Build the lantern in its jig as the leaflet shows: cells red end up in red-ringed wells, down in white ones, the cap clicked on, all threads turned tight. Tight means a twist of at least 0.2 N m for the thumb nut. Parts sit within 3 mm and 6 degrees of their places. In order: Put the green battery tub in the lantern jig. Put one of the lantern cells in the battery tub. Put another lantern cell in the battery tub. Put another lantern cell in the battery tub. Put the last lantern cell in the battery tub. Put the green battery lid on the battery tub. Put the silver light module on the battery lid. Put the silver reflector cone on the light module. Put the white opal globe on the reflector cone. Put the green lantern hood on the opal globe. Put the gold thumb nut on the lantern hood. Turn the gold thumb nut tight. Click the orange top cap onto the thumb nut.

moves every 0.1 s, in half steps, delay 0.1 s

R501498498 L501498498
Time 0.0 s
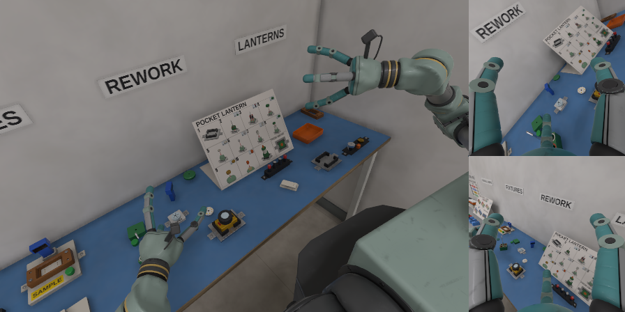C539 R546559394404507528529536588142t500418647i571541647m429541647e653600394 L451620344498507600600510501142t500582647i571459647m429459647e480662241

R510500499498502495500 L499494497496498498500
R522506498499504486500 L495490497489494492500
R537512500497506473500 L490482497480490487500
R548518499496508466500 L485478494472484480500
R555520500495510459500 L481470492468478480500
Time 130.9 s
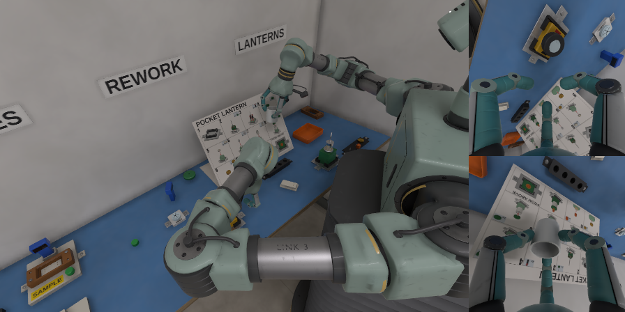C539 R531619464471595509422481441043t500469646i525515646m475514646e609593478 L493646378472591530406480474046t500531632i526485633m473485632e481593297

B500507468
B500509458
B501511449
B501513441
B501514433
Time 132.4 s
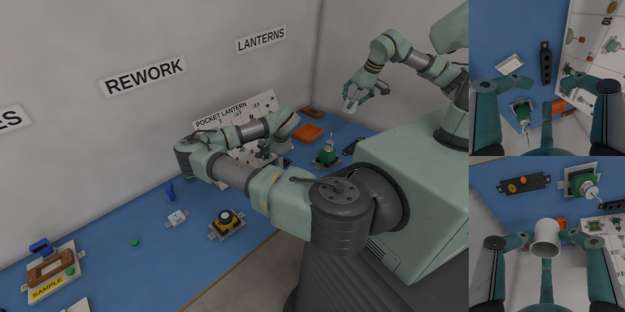C539 R614619469483595525402481503043t500469646i525514646m475514646e683593430 L530646425497591541410480539046t500531632i526485633m473485632e470593369

B501511449
B500509458
B500507468
B500505479
B500502490
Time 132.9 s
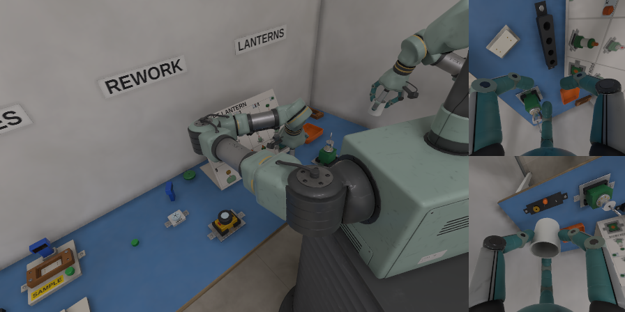C539 R635619460488595528404481521043t500469646i525514646m475514646e696593409 L545646433505591541419480555046t500531632i526485633m473485632e475593390

hold
hold
R475498492500494498500
R446496485501488496500
R411496476501480494500e448486543
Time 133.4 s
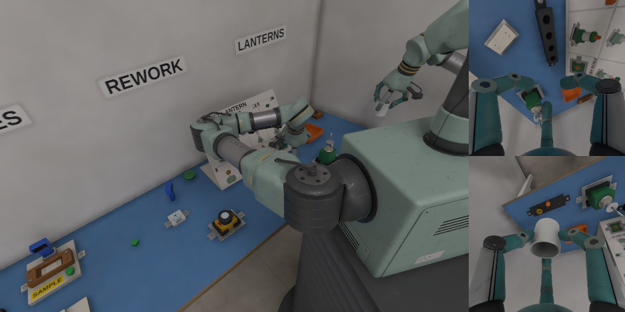C539 R636619460488595528404481522043t500469646i525514646m475514646e696593409 L546646433505591541419479556046t500531632i526485633m473485632e476593390

R387496472502476492500e431480553
R374498469502472490500e418478558
R368498465502472490500t500513496i487489494e405470559
R368498465502470490500
R370498466502472490500
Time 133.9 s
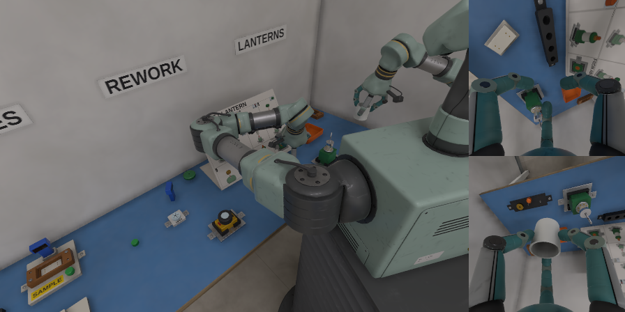C539 R614619455489596527401487505043t500469646i525514646m475514646e682589419 L546646433505591541419480555046t500531632i526485633m473485632e475593390

R378506468502472492500
R392514471502476492500e405492534 Le500504500
R425534479501482496500e439502520
R456548487
R483542492
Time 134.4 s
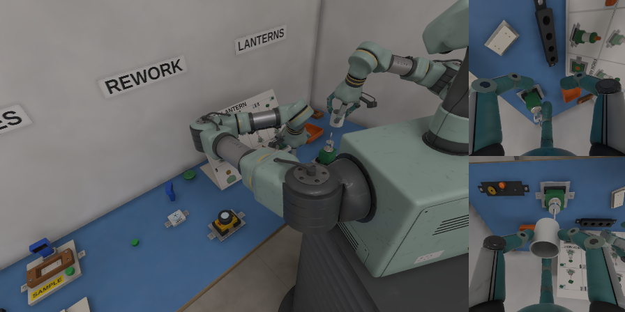C539 R589622449490596526401493486043t500468646i526513646m475514645e662585428 L546646433505591541419480555046t500531632i526485633m473485632e476593390

R497526495500498500500
Rt500514495i486491494m512491495
hold
hold
hold
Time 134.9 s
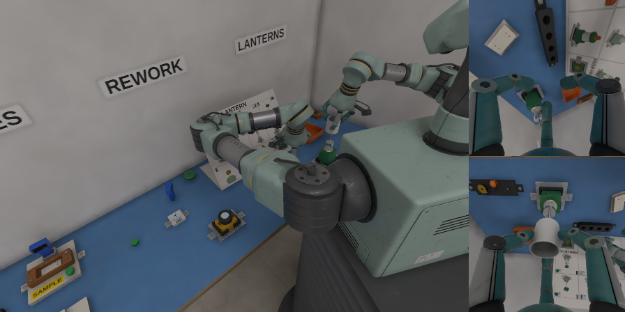C539 R587628449490596526401494484043t500469646i526514646m475514645e661588428 L546646433505591541419480555046t500531632i526485633m473485632e476592390

hold
hold
R503498497
hold
R503496497
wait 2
R501520496
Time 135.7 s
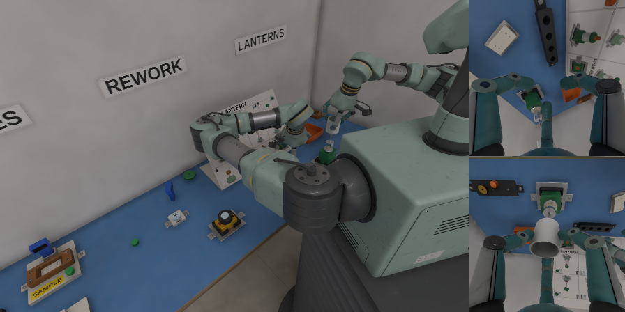C539 R588628448490596526401494484043t500469646i526514646m475514645e662588428 L546646433505591541419480555046t500531632i526485633m473485632e475593390

R501546496m511490495
R503572495
R503582497
R501582496e508548492
R499574496e506536493
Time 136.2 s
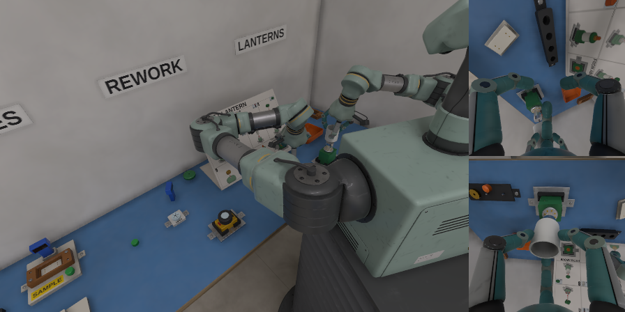C539 R588639448490596526401494484043t500469646i526514646m475513645e663595427 L546646433505591541419480555046t500531632i526485633m473485632e475593390

R499550496
R499526498
R500508498
R500502498
hold
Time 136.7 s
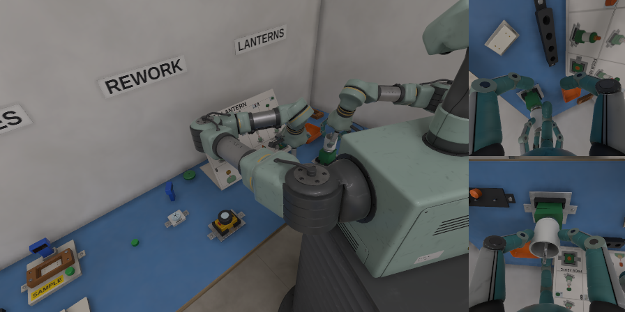C539 R588648448490596526401494484043t500469646i526514646m475513645e663600426 L546646433505591541419480555046t500531632i526485633m473485632e475593390

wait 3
R499496498
R496498499
R496502499
R498508500
R499512498
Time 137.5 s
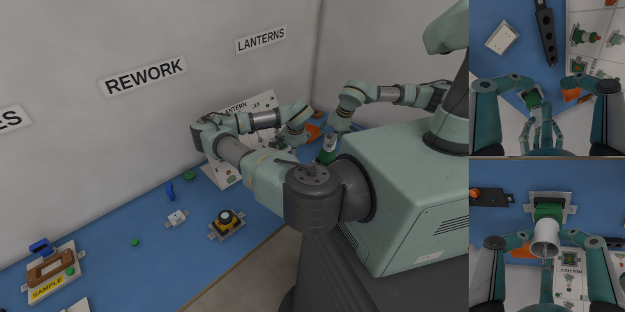C539 R587649448490596526401494484043t500469646i526514646m475513645e663600426 L546646433505591541419480555046t500531632i526485633m473485632e475593390

R500512498
R501512496
R501512496
Rm511492496
R500504498
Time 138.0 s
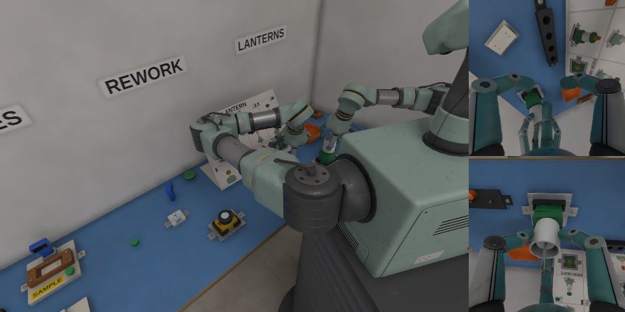C539 R588652448489596526401493484043t500469646i526514646m475513645e663602426 L546646433505591541419480555046t500531632i526485633m473485632e475593390

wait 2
Rt500513496i488491495
Rt500506498i495496498m505496498
Rt500499500i501500500m499500500
Rt500498500i501501500m498501500
Rt500497500i502501500m498501500
Rt500496500i503502500m497502500
Rt500495500i506503500m495503500
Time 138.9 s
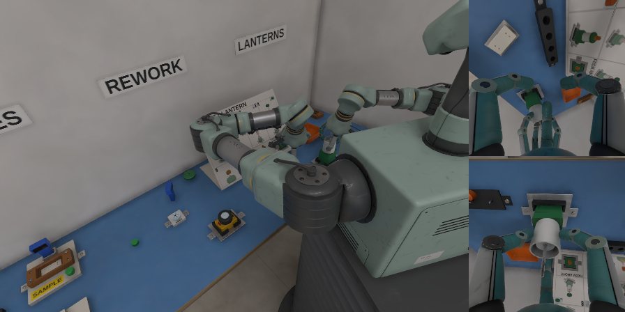C539 R588652448490596526401494484048t500466646i527515646m473515646e663602426 L546646433505591541419480555046t500531632i526485633m473485632e475593390

Rt500497500m496503500
hold
Rm498502500 Lt500505505i505497505m496497505
Ri500501501 Lt500518513i518490513m483490513
Lt500536515i533481515m468481515
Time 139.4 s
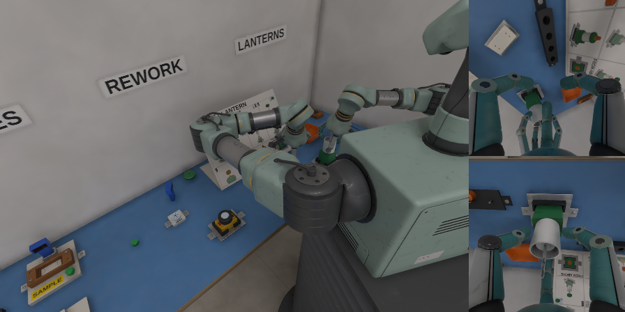C539 R588652448490596526401494484059t500462646i533518646m468518646e663602426 L546646433505591541419480555048t500532633i527484634m472484633e475593390

Lt500539510i538478509m463478509
Rm500500501 Lt500529503
Lt500518498i514491498m485492498
Lt500509498
Lm498499499
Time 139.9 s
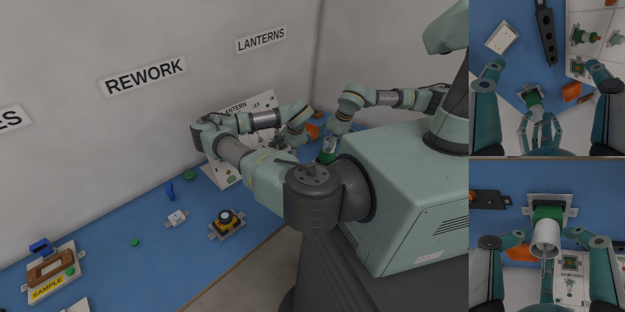C539 R588652448490596526401494484060t500462646i533519647m467519647e663602426 L546646433505591541419480555142t500577648i569460647m431460647e475593390

hold
R499488498i498499499m502499499 L497490495t500491500i495503500m506503500
R501466496t500504499i493496498m507496498 L489474487498496500500t500487500i490506500m511506500
R505438495500498500500t500500501i498499499m502499499 L472464470497492497500t500488500m510506500
R515408487502496499500t500505499i493496498m507496498 L445470447491484494500t500492500i491505500m509506500
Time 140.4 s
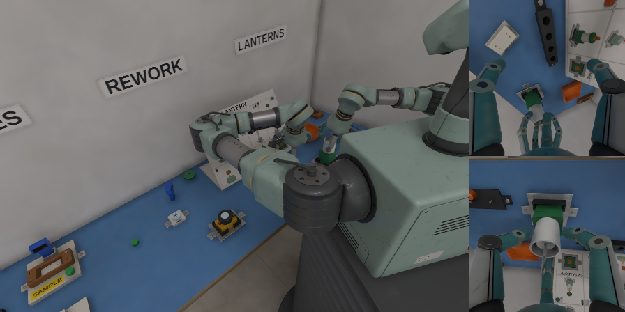C539 R588651448490596526401494484056t500463646i531518646m469518646e663601426 L545645433505591541419480555134t500574647i565462647m435462647e475592390

R534396478505494497500t500500501i502501501m498501501 L417484426489476493500t500494500i491506500m510506500
R562410460507490496500 L396496414487470493500t500495500i491506500m510506500
R587438449510486492500 L385500414489466495500t500495500i491505500m510505500
R609466445511482490500 L377502422490466498500t500494500i491505500m510506500
R619484451513478489500 L372502433493466502500t500493500i491505500m509505500
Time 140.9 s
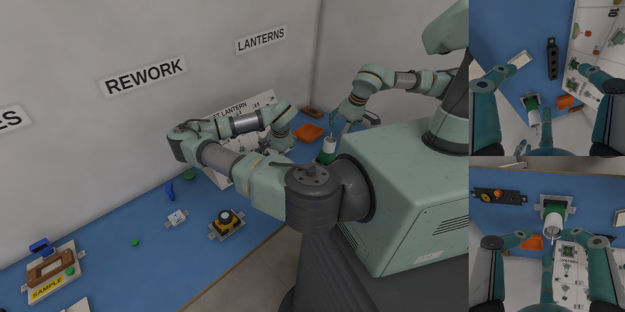C539 R596634443490595529402496479054t500464647i530517646m470517646e671590425 L528641419503594535410487542104t500563647i552470647m450471647e461591376

R624494467516474485500 L367502444495466505500t500492500i492505500m504502500
R614498489521470483500 L365502454496466507500t500492500i496502500m504502500
R594498521521468481500 L361502461498468508500t500492500i497502500m502501500e448486384
R569498546519470480500 L357504469497468505500t500498500i493504499m508505499e455484384
R544498556516476483500 L355502476496470501500i499501500m501501500
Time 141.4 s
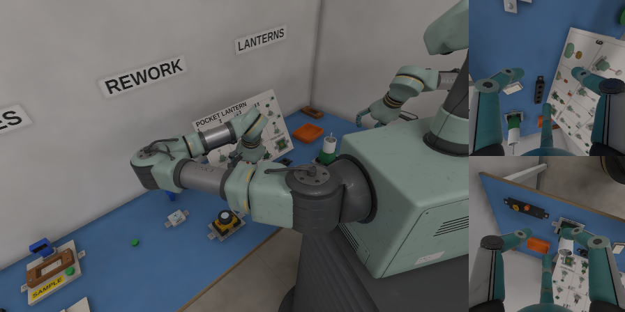C539 R620632438493592540408510461054t500464647i530518647m469517647e693586412 L500642408492595531403486519083t500551647i542475647m458476647e446589352

R525498549511484488500 L353502486493470496500t500495499i495503499m505503499
R511498530508490494500 L353500494488472491500t500496500i502499500m497498500
L353502503484474488500t500497500i502499500
R501498502 L355504511483476484500
L360508525483478484500
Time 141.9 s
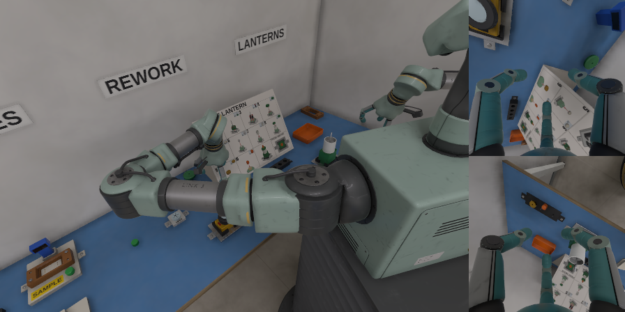C539 R626632447495589546415521451054t500464647i530518647m469517647e698585408 L470643406490597523401490500076t500547647i539477647m461477646e440587331

L369518548483480484500
L388530571486484488500
L411544593489488493500
L434554609495494497500
L452560618
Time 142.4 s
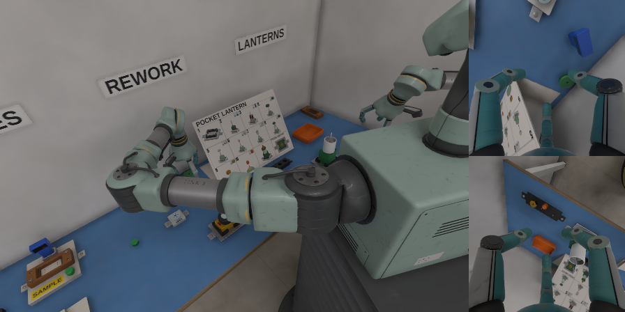C539 R626632447495589546415521451054t500464647i530518647m469517647e698585408 L443648416499599511401500487078t500547647i541477647m459476646e441589339

L466564611
L478566589
L487560561
L495542530
R501496496 L499520512
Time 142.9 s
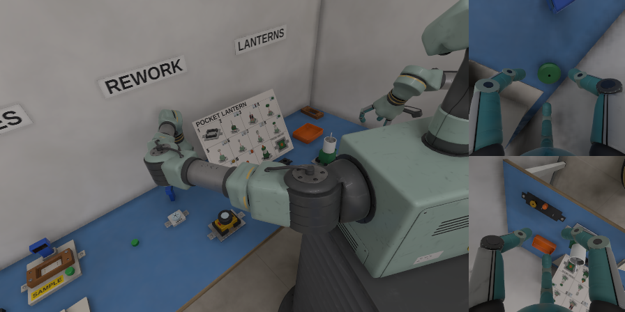C539 R626632447495589546415521451054t500464647i530518647m469517647e698585408 L435662437500600509401501486078t500547647i541477647m459476646e452595363

hold
L502500499
hold
hold
hold
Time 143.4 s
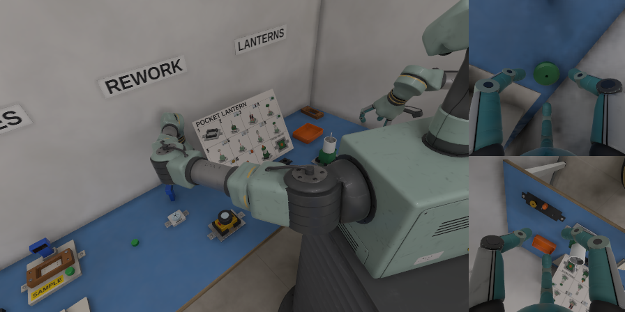C539 R626632447495589546415521451054t500464647i530518647m469517647e698585408 L435665439499600510401500486078t500547647i541477647m459476646e453597365

hold
hold
L502496499
hold
L504496501
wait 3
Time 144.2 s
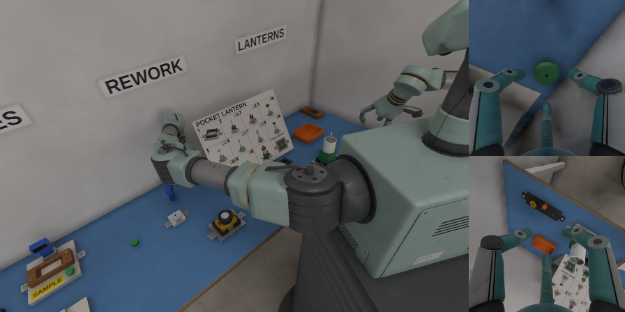C539 R626632447495589546415521451054t500464647i530518647m469517647e698585408 L435665439499600510401500486078t500547647i541477647m459476646e453597365

L501510496t500497500i498501500m502501500
L500522498t500495500i496502500m504503500
L500534498
L500536498t500493499i490505499m509505499
L500532498t500499500i499501500m502501500
L500526498
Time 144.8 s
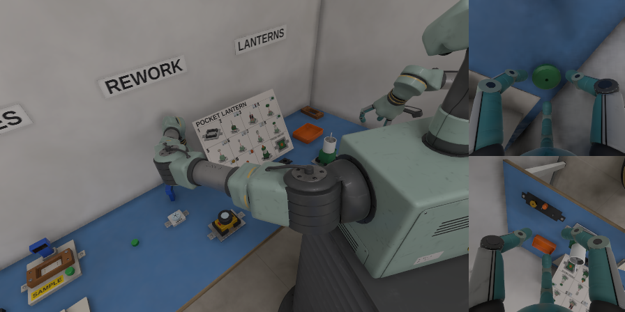C539 R626632447495589546415521451054t500464647i530518647m469517647e698585408 L435670439499600509401500486068t500542647i536479647m464479646e455600366

L501520496
L503516497
hold
hold
hold
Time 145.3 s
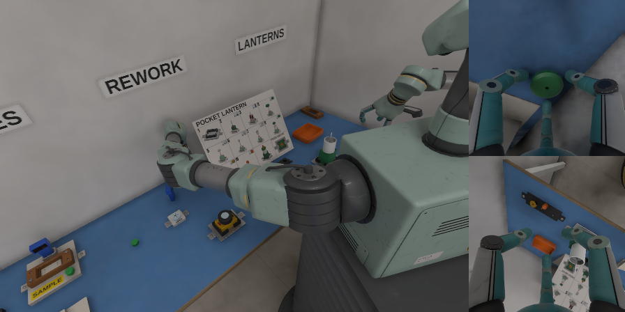C539 R626632447495589546415521451054t500464647i530518647m469517647e698585408 L435675439499600510401500486068t500542647i536479647m464479646e456602367

hold
L502496499500498500500t500495500i495502500m504502500
hold
Lt500495500i495502500m504502500
Lt500495500i496503500m504502500
L501498496t500495500i496503500m504502500
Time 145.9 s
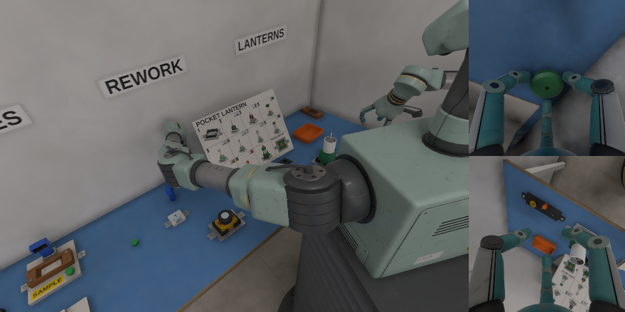C539 R626632447495589546415521451054t500464647i530518647m469517647e698585408 L435675440499600510401500485058t500537647i532481647m468481646e456602367

L501498496500502500500t500495500i496503500m504502500
Lt500500499i500501500m504502500
Lt500496499i496503499m503502499
Lt500490497i488508496m511507497
Lt500483495i480512492m518510493
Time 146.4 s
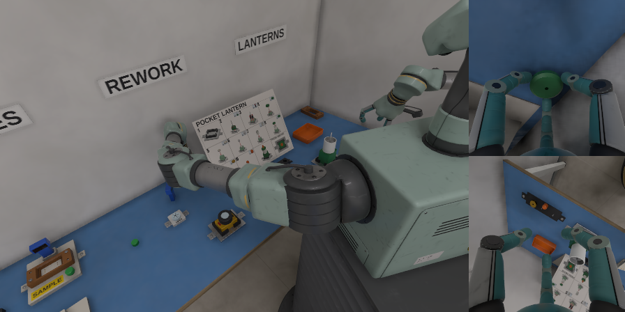C539 R626632447495589546415521451054t500464647i530518647m469517647e698585408 L435675440499600509401500486053t500534647i530482647m471483646e456602367

L503482497t500482494i478513491m520512492
L503458495
L507430479
L513408454m519511492
L521402425i479514491
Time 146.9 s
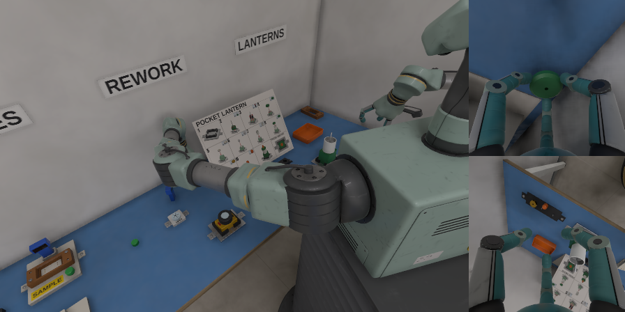C539 R626632447495589546415521451054t500464647i530518647m469517647e698585408 L436668438499600509401500486050t500532646i529482646m472484646e454600365

L528404404
L537412394502500500500
L547416394503500503500
L566422407509500504500
L592430430518500509500e479474417
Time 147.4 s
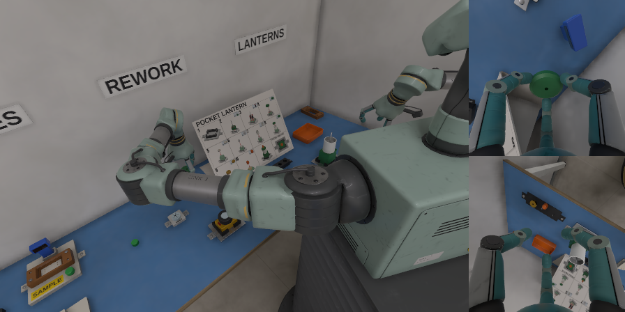C539 R626631447495589546415521451054t500464647i530518647m469517647e698585408 L442650419497599511401499486050t500532646i529483646m472484646e443590344

L613444460528500513500e488484441
L628458491535500517500e496496476
L637470513539500516500e501504511
L639478528540500514500
L638482532536500511500
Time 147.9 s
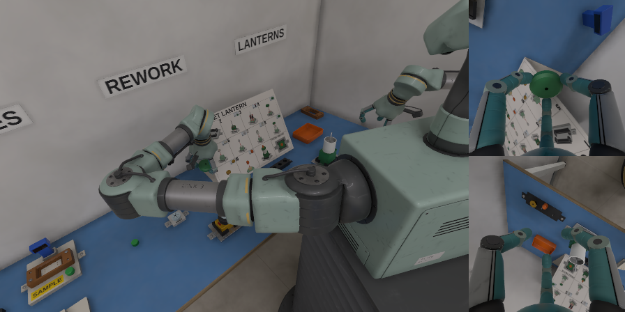C539 R626632447495589546415521451054t500464647i530518647m469517647e698585408 L465640414487593533402491484050t500532646i529483646m472484646e440587332

L638482534531500508500
L636482534526502502500
L635482536523502498500
L633482535518504492500e545510610
L633482535515504489500e553506612
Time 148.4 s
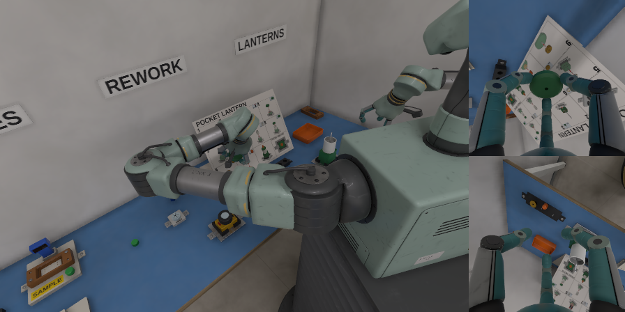C539 R626632447495589546415521451054t500464647i530518647m469517647e698585408 L494637422484584552402492483050t500532646i529483646m472484646e445590350

L633480535510506486500
L633482535506506483500
L633480537503506480500
L633480537500506482500
L633480537496506483500
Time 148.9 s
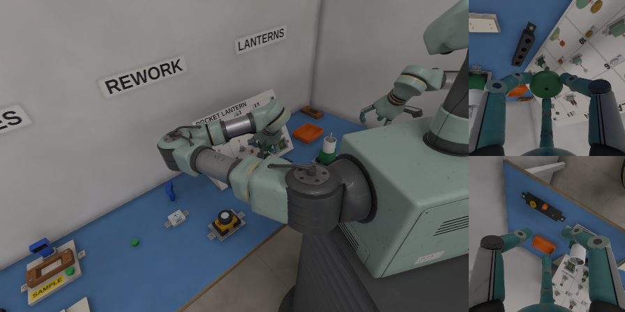C539 R626632447495589546415521451054t500464647i530518647m469517647e698585408 L522633430495582557401504486050t500532646i529483646m472484646e457592372

L633480537493504486500
L633480537486504488500
L633480537481502493500e618480591
L632480539474502496500e627468585
Re498500501 L632480539467502500500e637448579
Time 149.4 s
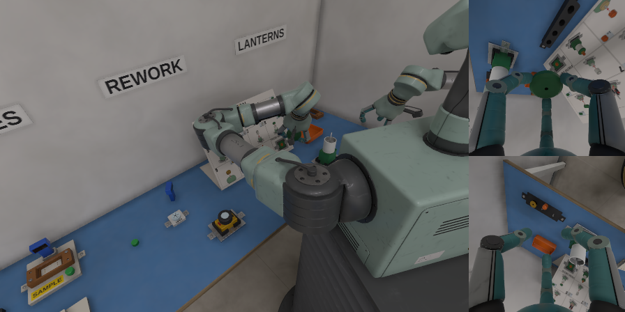C539 R626632447495589546415521451054t500464647i530518647m469517647e698585408 L550630438503587549401511488050t500532646i529483646m472484646e478591392

Re500500502 L632478539460500502500e648444570
L632478539458500504500
L627482536458500504500
L617490535460500504500
L590510527466500504500
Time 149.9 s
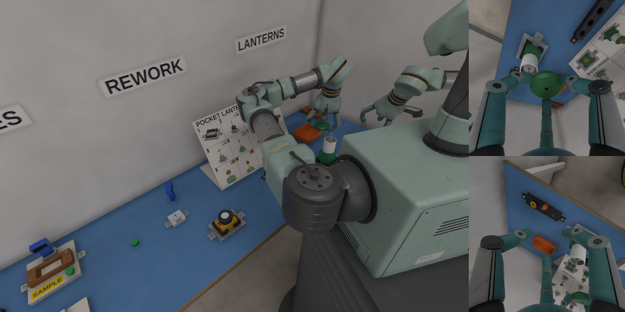C539 R626632447495589546415521451054t500464647i530518647m469517647e698585408 L578627446501598522401504486050t500532646i529483646m472484646e510581406

L558536516479500503500
L525544506
L506534500
hold
L499504498
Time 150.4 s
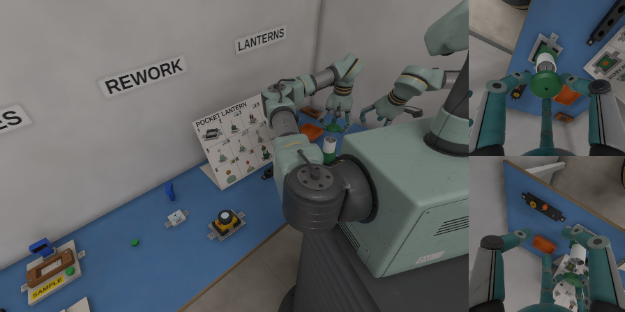C539 R626632447495589546415521451054t500464647i530518647m469517647e697585408 L588633449499600509401500486050t500532646i529483646m472484646e528581409

hold
hold
hold
hold
hold
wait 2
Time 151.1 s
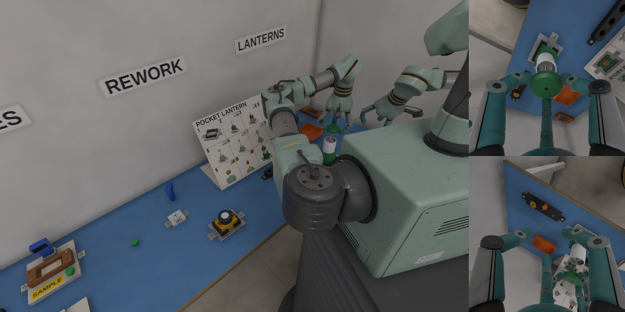C539 R626632447495589546415521451054t500464647i530518647m469517647e697585408 L588634449499600510401500486050t500532646i529483646m472484646e528582409

L495498495
hold
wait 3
L497498497
L495500497
L493504496
